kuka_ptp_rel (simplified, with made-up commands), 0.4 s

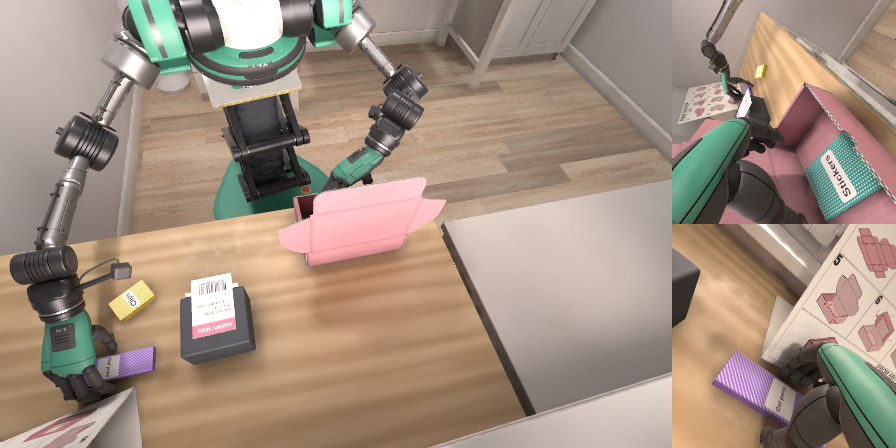R joints 64 46 -24 64 45 -60 7, 712 -474 768, 10 -2 -100, 98 -16 10, 62, tips 15 9 124, 21 87 126, 4 86 125, -13 86 122, -27 87 110. L joints 70 31 -37 98 77 -81 -61, 598 64 857, 42 -6 -90, 16 99 0, 96, tips 15 10 124, 21 -104 124, 4 -105 125, -12 -105 122, -28 -102 104. Torso joints 123. Base. Camera 963 -161 1447, -47 25 -84, 39 92 5

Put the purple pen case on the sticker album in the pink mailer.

R: PTP_REL {A1 -0.17, A2 0.01, A3 -0.01, A4 0.09, A5 -0.02, A6 0.09, A7 0.10}
R: GRIP(59.7)
R: SET_thumb({thumb_x -0.1, thumb_y 3.5, thumb_z 1.0})
R: SET_index({index_x -0.1, index_y -2.5, index_z 0.0})
R: SET_middle({middle_x 0.1, middle_y -3.4, middle_z 0.0})
R: SET_ring({ring_x 0.0, ring_y -1.8, ring_z 0.0})
R: SET_little({little_x 0.5, little_y -0.1, little_z 0.1})
L: PTP_REL {A1 0.02, A2 -0.04, A3 -0.03, A4 -0.07, A5 -0.02, A6 0.00, A7 -0.02}
